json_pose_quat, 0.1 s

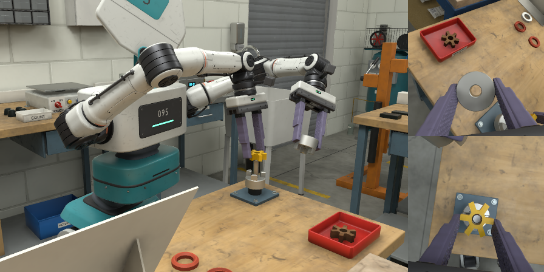R 412 90 135, 23 -6 -97, -23 -97 0, 52. L 553 127 180, 16 -64 -75, -66 -63 40, 57. Base. Camera 895 -916 473, -53 81 -25, 84 55 1
{"right": {"position": [0.412, 0.090, 0.135], "rotation": [0.015, 0.986, -0.113, 0.120], "gripper": 0.052}, "left": {"position": [0.553, 0.127, 0.180], "rotation": [0.296, 0.883, -0.308, 0.193], "gripper": 0.057}, "base": [0.000, 0.000, 0.000]}

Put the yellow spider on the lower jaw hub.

{"right": {"position": [0.412, 0.089, 0.124], "rotation": [0.016, 0.986, -0.113, 0.121], "gripper": 0.051}, "left": {"position": [0.553, 0.127, 0.181], "rotation": [0.297, 0.883, -0.308, 0.194], "gripper": 0.047}}
